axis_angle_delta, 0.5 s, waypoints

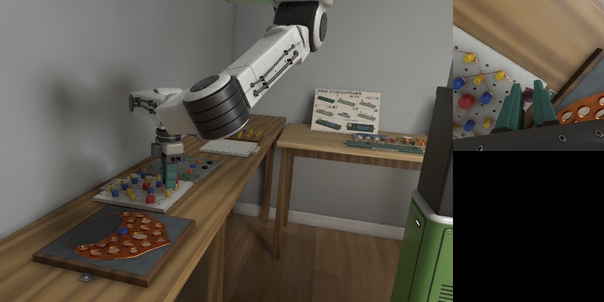R 643 57 78, 0 0 -100, -68 73 0, 18. Base. Camera 279 904 431, 22 -94 -27, -97 -25 5

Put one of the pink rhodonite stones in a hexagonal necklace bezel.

position: -4.2 13.2 -0.6; rotation: 0.00 0.02 -1.00 10.2; gripper: 0.0
base: 0.0 0.0 0.0
